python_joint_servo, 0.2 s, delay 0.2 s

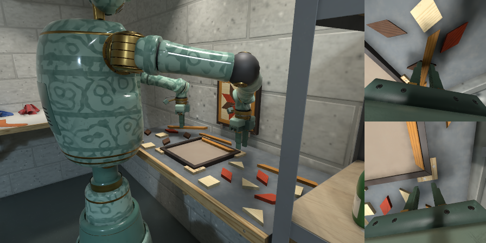R joints 84 44 -105 86 -119 79 -71, 495 -273 919, 0 0 -100, 100 5 0, 31. L joints 75 28 -93 90 101 -94 45, 468 120 924, 1 0 -100, 73 68 1, 19. Torso joints 413. Base. Camera -226 -869 1275, 55 79 -26, 81 -58 -2
right.servo_j([1.459, 0.763, -1.837, 1.497, -2.077, 1.384, -1.239])
right.gripper.move(0.031)
left.servo_j([1.311, 0.481, -1.623, 1.567, 1.757, -1.634, 0.791])
left.gripper.move(0.019)
torso.move(0.413)
base.move(0.000, 0.000, 0.000)

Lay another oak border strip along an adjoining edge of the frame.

right.servo_j([1.452, 0.930, -1.840, 1.365, -1.977, 1.339, -1.569])
left.servo_j([1.336, 0.306, -1.723, 1.692, 1.736, -1.634, 1.585])
left.gripper.move(0.016)
